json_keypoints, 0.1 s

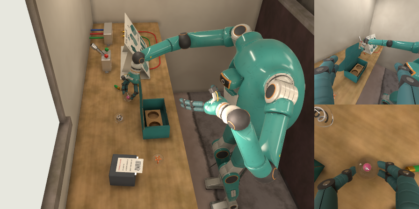R 647 -216 36, 27 19 -94, 57 -82 0, 45, tips 0 -31 145, 12 31 147, -12 32 146. L 373 249 400, 35 -89 -28, -90 -40 15, 126, tips 0 75 145, 12 -74 147, -12 -74 147. Base. Camera 642 1109 1129, -9 -74 -66, -99 10 2
{"right": {"points": [614.5, -238.0, 149.3, 628.4, -189.2, 35.9, 665.6, -242.4, 36.1], "thumb": [0.0, -30.7, 145.1], "index": [11.5, 31.1, 146.6], "middle": [-11.5, 31.5, 146.3]}, "left": {"points": [330.3, 356.2, 433.0, 306.8, 219.4, 411.1, 438.6, 278.4, 388.7], "thumb": [0.0, 75.1, 145.4], "index": [11.5, -74.1, 146.5], "middle": [-11.5, -74.1, 146.5]}, "base": [0.0, 0.0, 0.000]}

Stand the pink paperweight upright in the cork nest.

{"right": {"points": [614.2, -239.5, 160.3, 632.3, -196.6, 46.9, 661.0, -237.7, 47.0], "thumb": [0.0, -9.6, 138.4], "index": [11.5, 12.2, 141.6], "middle": [-11.5, 14.4, 142.4]}, "base": [0.2, -0.1, 0.000]}
